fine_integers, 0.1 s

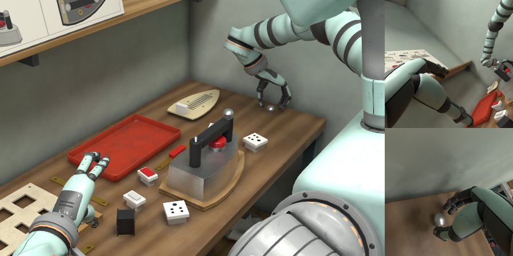R 499 -570 25, 0 0 -100, -85 -52 0, 35, tips 13 16 104, 21 63 105, 6 63 105. L 448 137 165, 34 -78 -53, -22 49 -85, 81, tips 13 10 103, 18 -89 104, 3 -90 105. Base. Camera -43 596 650, 50 -72 -49, -82 -58 3
49936,-56952,2477,-27400,15296,-21,3480,1285,1553,10405,2053,6286,10486,579,6300,10488,44772,13718,16544,-5378,25325,-14014,8060,1273,1035,10331,1777,-8906,10425,342,-8955,10524,0,0,0

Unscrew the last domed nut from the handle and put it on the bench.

49825,-56126,6496,-27060,15891,-4,3490,1297,1532,10406,2046,6237,10483,591,6341,10480,44750,13729,16553,-5378,25320,-14021,8060,1269,1032,10331,1784,-8905,10426,341,-8954,10524,-3,-2,0
